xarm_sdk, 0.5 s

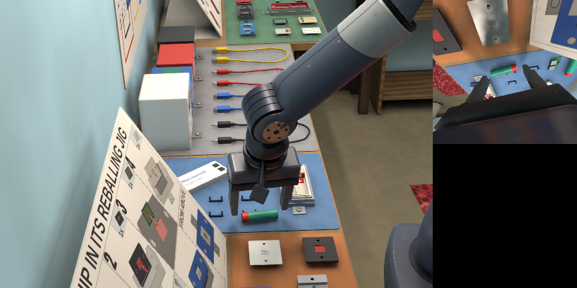R 394 -51 44, 8 -29 -95, 97 25 1, 77. Camera 349 830 695, 11 -85 -51, -99 -11 -4
arm.set_servo_cartesian([394.2, -51.2, 43.6, 179.6, 17.4, 104.3])
arm.set_gripper_position(595)

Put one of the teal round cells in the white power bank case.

arm.set_servo_cartesian([393.4, -59.6, 21.9, 179.6, 17.5, 104.3])
